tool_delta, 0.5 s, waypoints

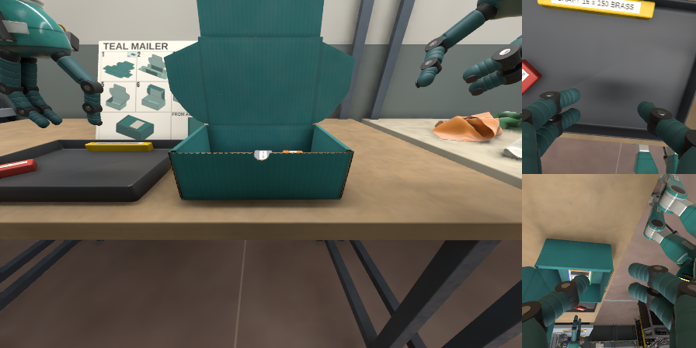R 243 -7 253, -56 82 -13, 22 0 -98, 40, tips 0 -29 146, 12 28 146, -12 28 147. L -334 54 315, 0 100 1, 100 0 5, 59, tips 0 39 145, 12 -37 146, -12 -38 146. Base. Head 0 28. Camera 964, 0 47 88, 100 0 0

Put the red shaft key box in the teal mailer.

R500500500500500500501t500499500i500500500m500501500 L505402501501500564501t500499500i500500500m500500500 B500500500
